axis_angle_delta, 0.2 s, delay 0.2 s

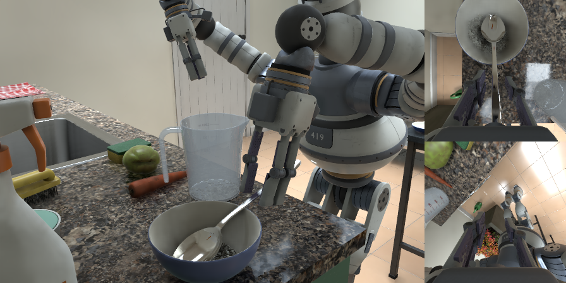R 350 -196 1100, -11 35 -93, -68 -71 -18, 40. L 573 255 998, 29 -4 -96, 4 -100 5, 39. Camera 937 614 1245, -58 -75 -32, -78 62 -4

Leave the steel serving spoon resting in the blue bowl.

right position: 0.0 0.0 0.0
left position: -0.2 0.0 1.1; rotation: -0.33 0.93 -0.15 0.1; gripper: 4.0
